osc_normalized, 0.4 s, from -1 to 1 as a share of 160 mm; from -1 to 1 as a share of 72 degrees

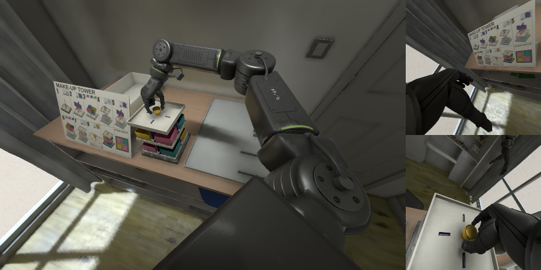R 571 -167 243, 0 0 -100, -7 100 0, 24, tips 12 14 104, 13 65 106, 5 36 62, -8 33 55, -18 33 50. L 504 264 306, 0 0 -100, -100 0 0, 81, tips 13 10 103, 18 -89 104, 3 -90 105, -11 -90 102, -24 -88 86. Base. Head -38 49. Camera 115 -48 583, 52 -40 -76, -61 -79 0

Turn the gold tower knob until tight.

[-0.005, -0.005, -0.008, -0.006, 0.001, -0.040, 0.94, 0.000, 0.034, 0.000, 0.001, -0.053, 0.000, 0.000, 0.000, 0.000, 0.000, 0.000, 0.000, 0.000, 0.000, 0.000, 0.000, 0.000, 0.000, 0.000, 0.000, 0.000, -1.00, 0.000, 0.000, 0.000, 0.000, 0.000, 0.000, 0.000, 0.000, 0.000, 0.000, 0.000, 0.000, 0.000, 0.000, 0.000, 0.000, 0.000, 0.000, 0.000, 0.000]
